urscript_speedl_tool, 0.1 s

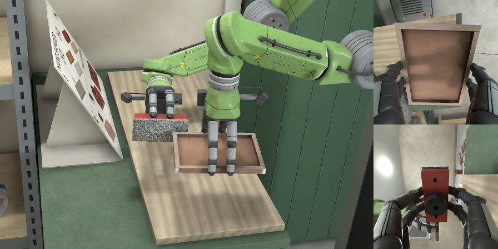R -14 712 1172, 7 0 -100, 0 100 0, 39, tips 18 -27 145, 18 28 146, -18 28 146, -18 -27 145. L 105 705 1077, 0 100 0, 7 0 -100, 126, tips 19 74 146, 18 -71 147, -18 -71 147, -18 73 146. Base. Camera 870, 3 52 86, 100 -6 0

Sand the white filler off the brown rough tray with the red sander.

speedl(in_tool([-0.025, -0.007, 0.053, 0.00, 0.00, 0.00]), a=5) # right
rq_move(207) # right
set_thumb([0.000, 0.000, 0.000]) # right
set_index([0.000, 0.000, 0.000]) # right
set_middle([0.000, 0.000, 0.000]) # right
set_ring([0.000, 0.000, 0.000]) # right
speedl(in_tool([0.004, 0.004, -0.001, 0.00, 0.00, 0.00]), a=5) # left
rq_move(25) # left
set_thumb([0.000, 0.000, 0.000]) # left
set_index([0.000, 0.000, 0.000]) # left
set_middle([0.000, 0.000, 0.000]) # left
set_ring([0.000, 0.000, 0.000]) # left
set_base([0.000, 0.000, 0.00])
